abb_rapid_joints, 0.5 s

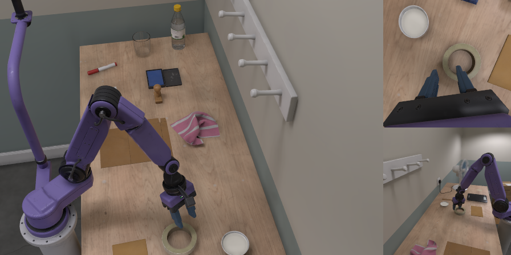R joints -37 52 21 132 -43 18 -97, 407 -49 68, 17 -26 -95, -85 -53 0, 43. Camera 303 -748 1240, 12 67 -73, 98 -18 0
MoveAbsJ [-36.9,52.3,21.2,132.1,-43.2,17.8,-97.1], vmax, fine, tool0;
g_MoveTo 43.5;

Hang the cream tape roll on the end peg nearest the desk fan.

MoveAbsJ [-39.8,57.2,27.8,129.4,-52.7,14.6,-89.0], vmax, fine, tool0;
